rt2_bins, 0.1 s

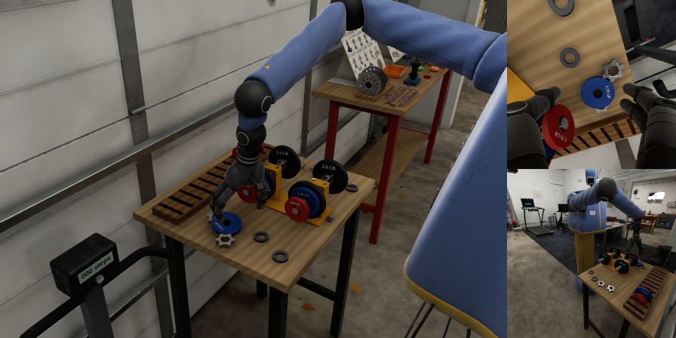R 678 96 96, 19 -1 -98, 33 94 5, 108, tips 0 -66 177, 15 64 178, -15 64 178. Base. Camera -73 807 831, 61 -62 -50, -71 -70 1

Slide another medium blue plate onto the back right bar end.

0 138 129 122 131 127 110 74 128 128 128 128 128 128 128 128 128 128 128 128
